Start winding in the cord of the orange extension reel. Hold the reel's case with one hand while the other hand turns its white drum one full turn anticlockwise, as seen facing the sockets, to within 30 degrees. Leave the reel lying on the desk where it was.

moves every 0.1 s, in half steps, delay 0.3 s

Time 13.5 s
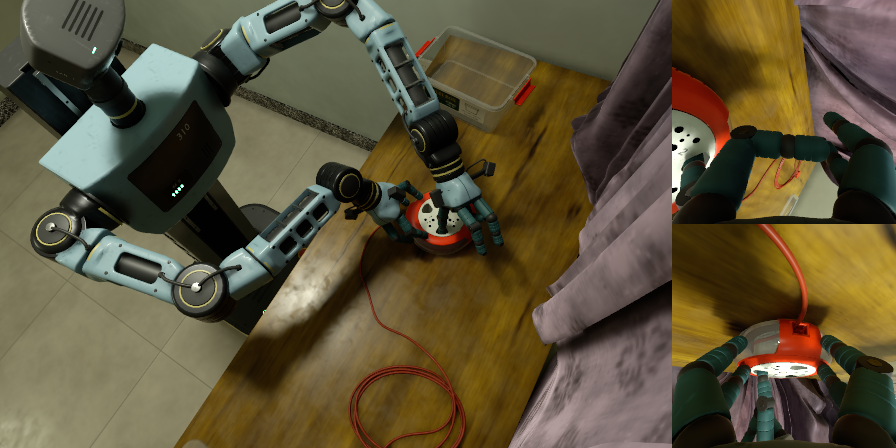C563 R508713358562579501497500600075t518454631i519546631m481546631r481453632e417668307 L537699337532564430534423446011t519549631i519521585m481408615r481549631e481634435

R497514497r500499500 L516502533512500492500
Rt501500501m500499501r500498500 L509504536513500495500
Rt501499501i500501500 L499506539515500500500
Rt501499500m500498501 L491506537514500504500
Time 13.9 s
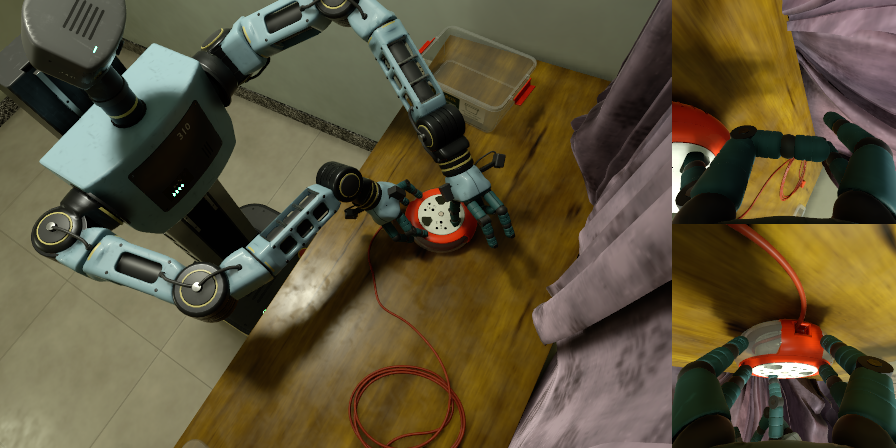C563 R508713358562579502497500600074t518455631i519546631m481548631r481455631e417668307 L543699342537564433529423443011t519549631i519521585m481408615r481549631e481634436

L483508534513500505500e494492519
Rt500499499i500499500m500496500 L477508529512500507500
Ri500499500 L470508524509500510500
L465508516508500512500
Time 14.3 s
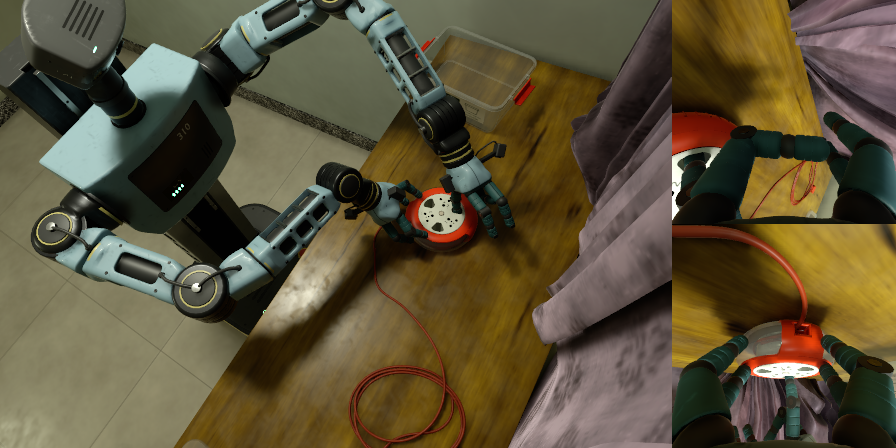C563 R508713358561579502497500600075t519455632i519546631m481549631r481453631e417668307 L543700348538568438528427438011t519549631i519521585m481409615r481549631e480631438

Rm500495501r500501501 L462506508503500514500
Rr500502501 L459506500501500513500
Rm500495501 L464504493499500513500
Rm500495501r500503501 L470502489498500510500
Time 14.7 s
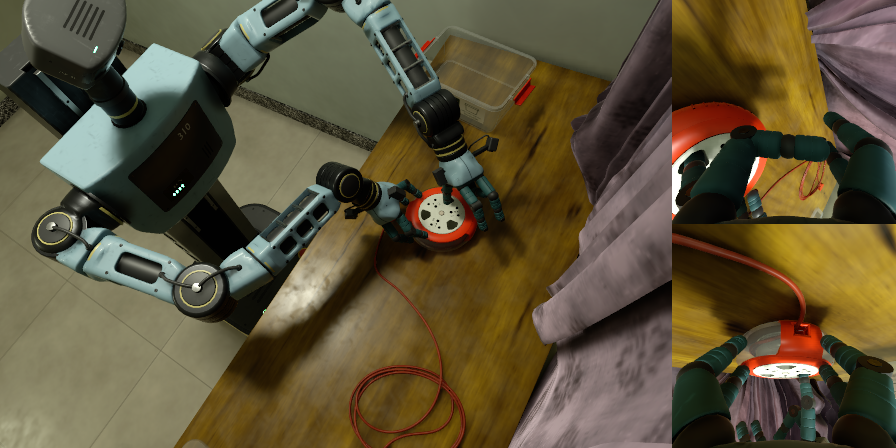C563 R508713358561579502497500600076t519454631i519546631m481548631r481452631e417668307 L539701352535573441532432434011t519549631i519521585m481408615r481549631e479630441

Rr500504501 L480488491499500508500
Rm500495501r500505501 L490464493
L496454498
Rr500506501 L498464499
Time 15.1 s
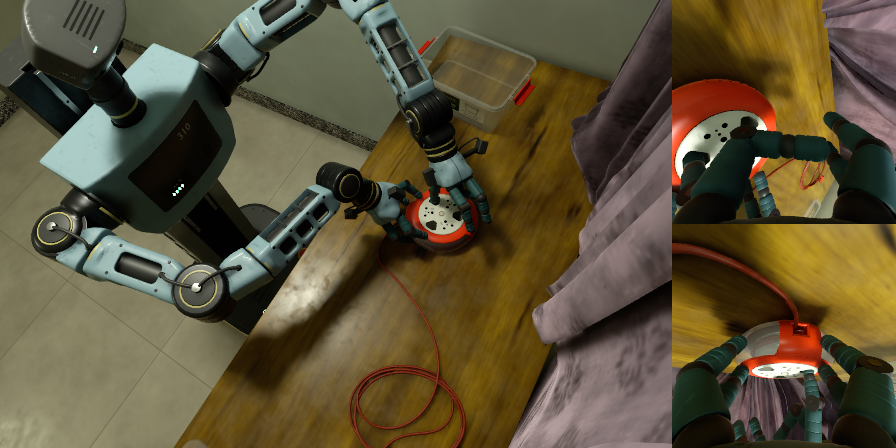C563 R508713358561579502497500600076t519454631i519546631m481547631r481451631e417668307 L533702352529575441536434434011t519549631i519521585m481408615r481549631e478629442

hold
Rm500494501r500507501
hold
Rr500508501
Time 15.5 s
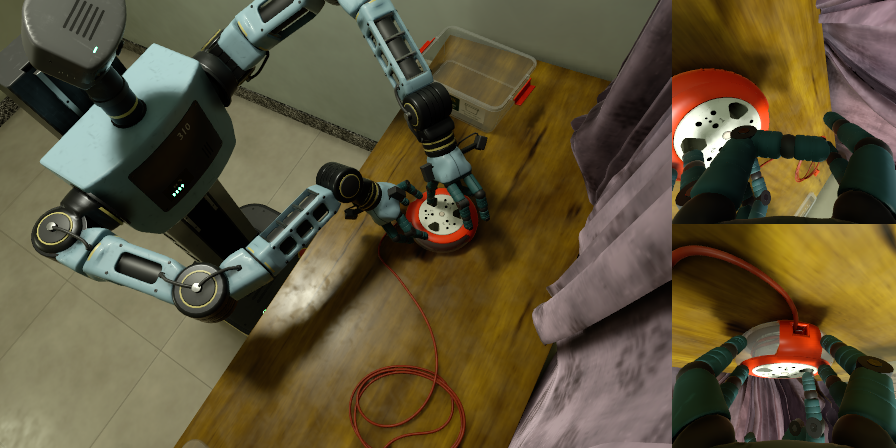C563 R508713358561579502497500600076t519454631i519546631m481547631r481451631e417668307 L532696351528576441537435434011t519549631i519521585m481408615r481549631e477627444

hold
R497512497t500494500i500506500m500500501r500502501 L500498500
R496496498t500482500i500518500m500514502r500488502 L500484500
R493474497t500482500i500519500m500519501r500483501 L499464502
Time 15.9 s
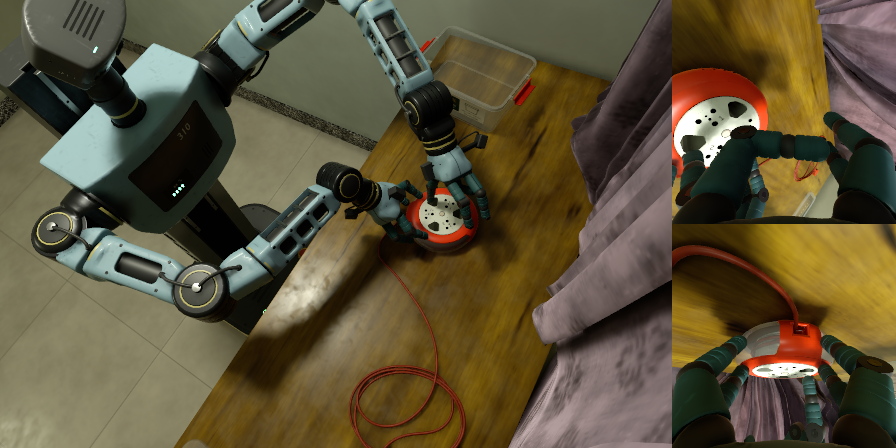C563 R508713358561579502497500600076t519454631i519546631m481547631r481451631e417668307 L532696351528576441537435434011t519549631i519521585m481408615r481549631e477627444

R484444497t500488500m500521499r500480499 L498436510
R468416499m500511498r500490498 L494416524
R446408499m500502498r500497499 L492408540
R431416499i500501500 L491416553
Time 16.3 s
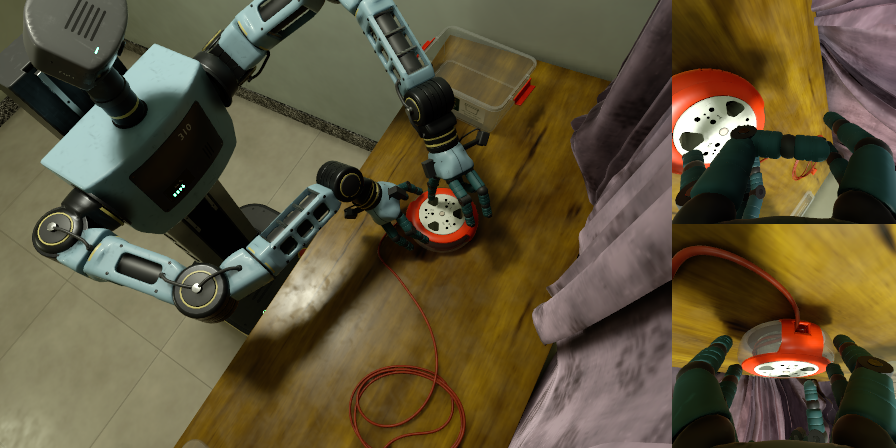C563 R508711358560580502498500600110t519436631i519562631m481561633r481439633e417668307 L532693352528576441538435434011t519549631i519521585m481408615r481549631e477626444

R432436497 L494436556
R440458498 L494458550
R460478498 L497476533
hold
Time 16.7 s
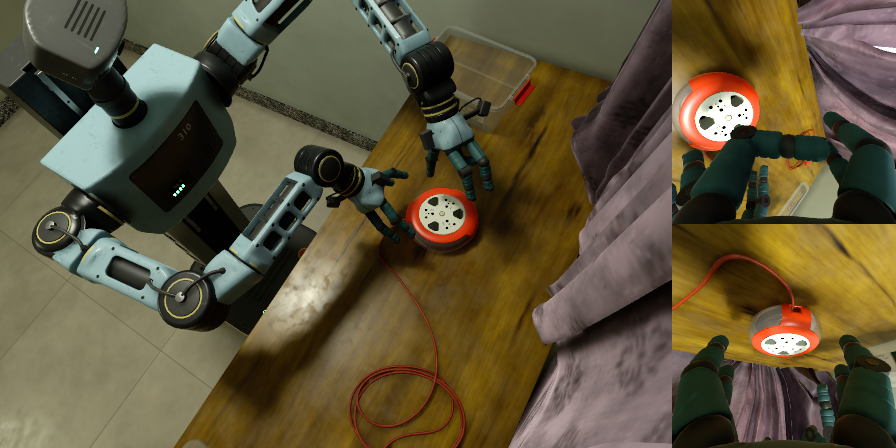C563 R499696358560580502497500600112t519434631i519566631m481567631r481434631e415662302 L531678359528576441537435434011t519549631i519521585m481408615r481549631e473623452

hold
R496498498
hold
hold
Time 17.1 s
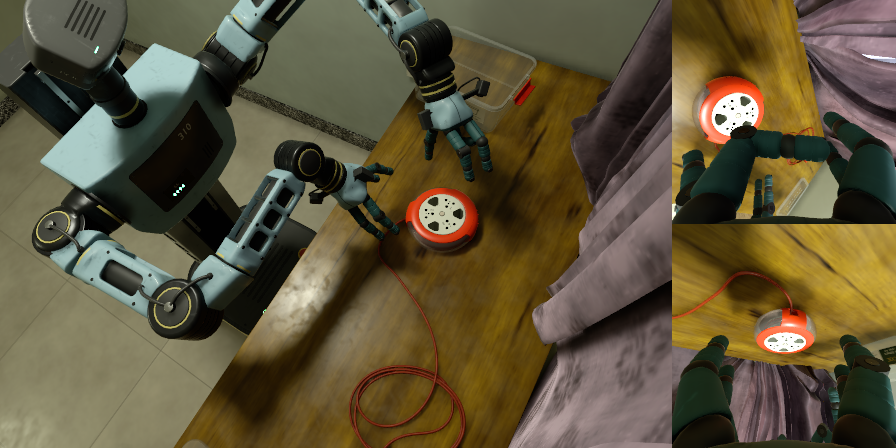C563 R493693358560580502497500600112t519434631i519566631m481566631r481434631e413660297 L531674364528576441537435434011t519549631i519521585m481408615r481549631e470623458

hold
hold
L496498500
hold
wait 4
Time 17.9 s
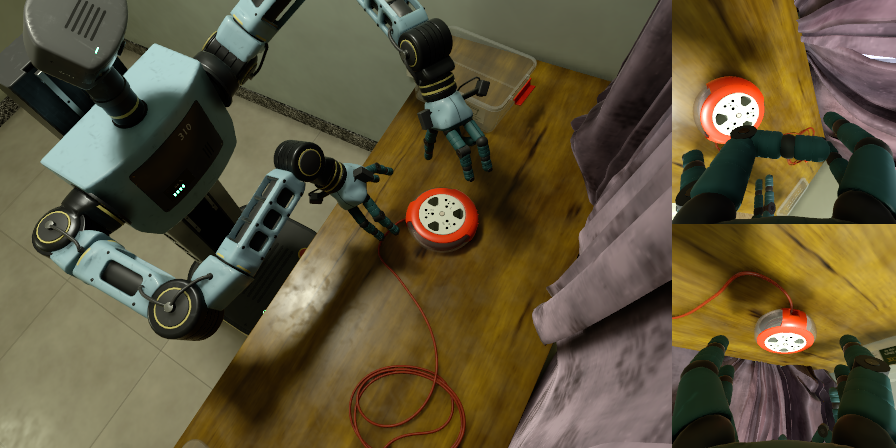C563 R493693358560580502497500600112t519434631i519566631m481566631r481434631e413660297 L531674364528576441538435434011t519549631i519521585m481408615r481549631e470623458

hold
hold
hold
hold
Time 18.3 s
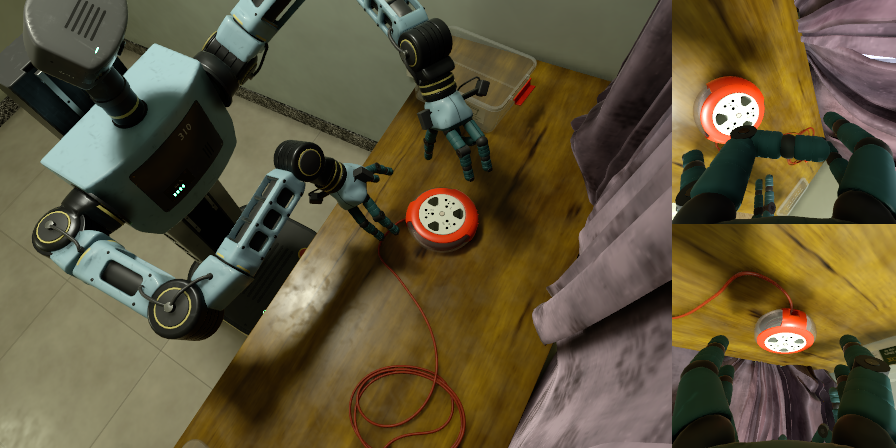C563 R493693358560580502497500600112t519434631i519566631m481566631r481434631e413660297 L531674364528576441538435434011t519549631i519521585m481408615r481549631e470623458

hold
hold
hold
hold
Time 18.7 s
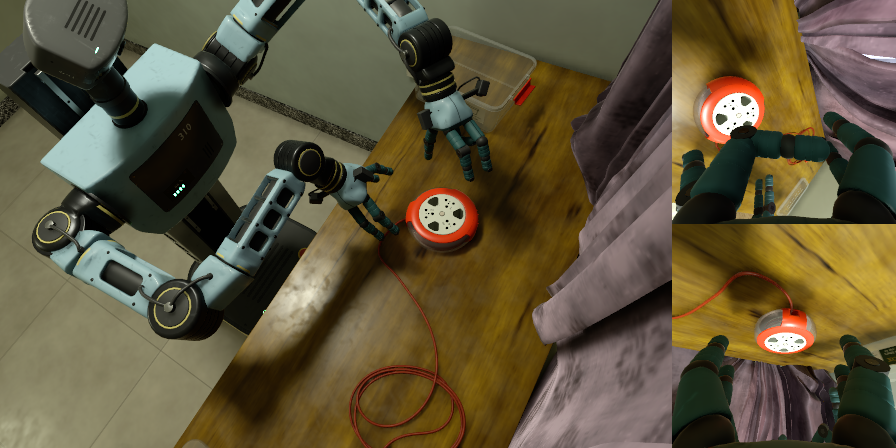C563 R493693358560580502497500600112t519434631i519566631m481566631r481434631e413660297 L531674364528576441538435434011t519549631i519521585m481408615r481549631e470623458

done
